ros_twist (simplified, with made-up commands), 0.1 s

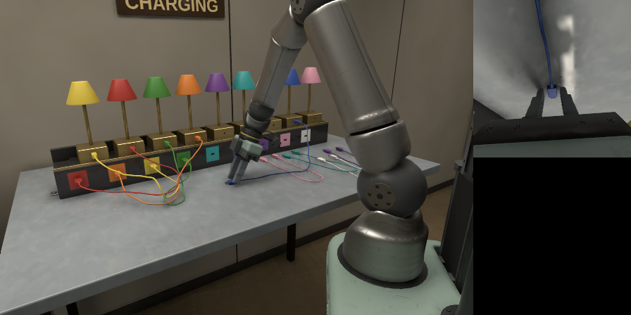R 412 -260 19, 34 26 -91, -61 80 0, 29. Base. Camera 177 584 377, 24 -92 -32, -97 -25 -3

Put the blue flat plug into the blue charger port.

twist: {linear: {x: 0.000, y: 0.000, z: 0.000}, angular: {x: 0.00, y: 0.00, z: 0.00}}
gripper: {position: 0.000}
cmd_vel: {linear: {x: 0.000, y: 0.000}, angular: {z: 0.00}}
